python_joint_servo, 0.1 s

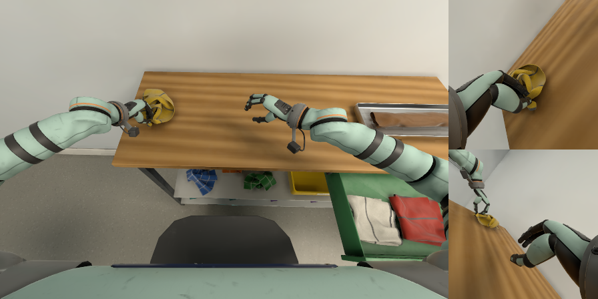R joints 33 59 -42 122 47 -21 32, 464 -83 947, 31 55 -77, 57 55 62, 26, tips 13 20 105, 18 59 105, 4 59 105. L joints 31 68 -37 119 54 -61 64, 491 254 881, 13 -8 -99, -96 23 -15, 0, tips 14 -36 102, 18 -47 104, 4 -48 104. Torso joints 248. Base. Head 0 55. Camera 125 0 1354, 47 0 -88, 0 -100 0
right.servo_j([0.583, 1.022, -0.739, 2.127, 0.824, -0.367, 0.566])
right.gripper.move(0.026)
right.move_thumb(0.013, 0.020, 0.105)
right.move_index(0.018, 0.059, 0.105)
right.move_middle(0.004, 0.059, 0.105)
left.servo_j([0.537, 1.192, -0.642, 2.083, 0.938, -1.060, 1.115])
left.gripper.move(0.000)
left.move_thumb(0.014, -0.036, 0.102)
left.move_index(0.018, -0.047, 0.104)
left.move_middle(0.004, -0.048, 0.104)
torso.move(0.248)
base.move(0.000, 0.000, 0.000)
head.move(0.001, 0.959)

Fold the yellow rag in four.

left.servo_j([0.543, 1.194, -0.640, 2.088, 0.947, -1.068, 1.119])
left.move_thumb(0.015, -0.049, 0.096)
left.move_index(0.017, -0.036, 0.099)
left.move_middle(0.004, -0.042, 0.102)
head.move(-0.001, 0.959)
